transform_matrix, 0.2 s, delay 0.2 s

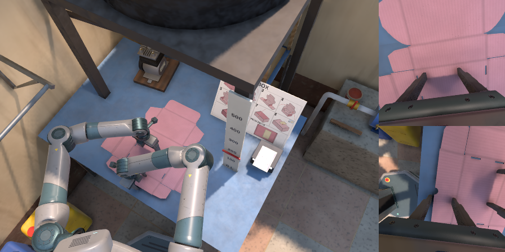R 440 118 17, 7 -2 -100, 97 -25 7, 64. L 620 131 15, 0 0 -100, -25 -97 0, 99. Base. Camera 104 -349 1548, 41 19 -89, 29 -96 -7
right matrix: 0.253 0.965 0.068 0.440 0.967 -0.252 -0.018 0.118 0.000 0.071 -0.997 0.017; gripper: 0.064
left matrix: 0.968 -0.252 0.002 0.620 -0.252 -0.968 0.000 0.131 0.002 0.000 -1.000 0.015; gripper: 0.099
base: 0.000 0.000 0.000

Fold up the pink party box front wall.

right matrix: 0.245 0.967 0.063 0.458 0.970 -0.245 -0.012 0.112 0.004 0.064 -0.998 0.035
left matrix: 0.966 -0.257 -0.004 0.619 -0.257 -0.966 0.006 0.132 -0.006 -0.005 -1.000 -0.001; gripper: 0.100
